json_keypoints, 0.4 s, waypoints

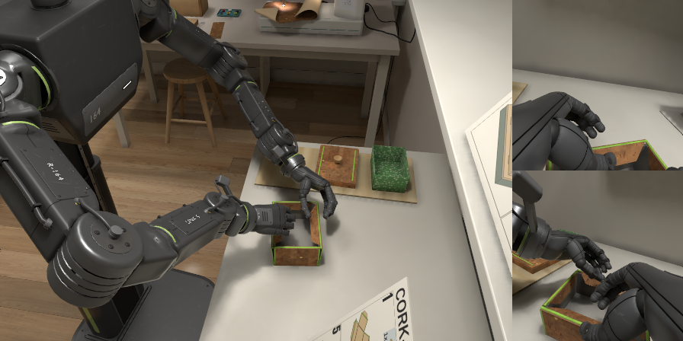R 454 22 886, -5 57 -82, 96 26 12, 26, tips 13 22 104, 18 60 105, 3 60 105, -11 60 102, -23 62 92. L 544 63 882, 22 -79 -57, -96 -26 0, 27, tips 13 -21 104, 18 -60 105, 3 -61 105, -10 -61 102, -23 -63 92. Base. Camera 632 -608 1602, -25 71 -66, 95 30 -3
{"right": {"points": [460.6, -47.1, 984.2, 432.5, 15.6, 883.2, 476.2, 27.5, 888.8], "thumb": [13.1, 21.9, 103.8], "index": [17.8, 60.3, 105.0], "middle": [3.5, 59.9, 104.9], "ring": [-10.9, 60.3, 102.1], "little": [-23.5, 62.2, 91.7]}, "left": {"points": [517.3, 158.3, 950.3, 520.8, 57.0, 881.8, 566.3, 69.6, 881.9], "thumb": [13.0, -20.7, 104.2], "index": [17.6, -60.0, 105.3], "middle": [3.2, -61.1, 105.0], "ring": [-10.3, -61.0, 102.2], "little": [-23.2, -62.7, 91.8]}, "base": [0.0, 0.0, 0.000]}

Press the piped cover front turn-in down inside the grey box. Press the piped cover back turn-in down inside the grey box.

{"right": {"points": [460.6, -47.3, 967.4, 436.7, 16.5, 867.0, 472.0, 26.2, 871.5], "thumb": [12.2, 26.4, 104.8], "index": [17.8, 53.4, 105.2], "middle": [3.5, 53.2, 105.1], "ring": [-10.9, 52.6, 102.1], "little": [-23.5, 54.7, 91.7]}, "left": {"points": [518.0, 158.1, 934.1, 525.2, 57.9, 865.5, 563.4, 68.4, 865.7], "thumb": [13.0, -25.3, 104.1], "index": [17.6, -54.9, 105.1], "middle": [3.3, -55.9, 104.8], "ring": [-10.3, -52.9, 102.3], "little": [-23.3, -54.4, 91.8]}, "base": [0.1, -0.1, 0.000]}
